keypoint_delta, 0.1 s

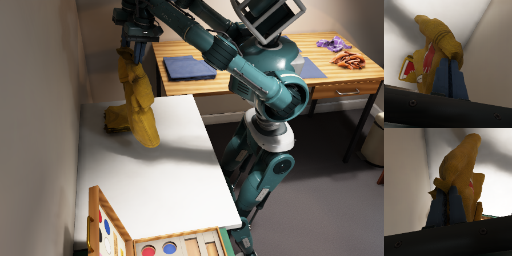R -225 582 1217, -20 97 -10, 88 23 42, 6. L -165 583 1095, -18 98 -11, -88 -21 -42, 2. Base. Camera 1100, 2 63 78, 100 -4 0

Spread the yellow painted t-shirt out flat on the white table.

R500500500503501501495499497 L499500499496499499504501503 B500500500
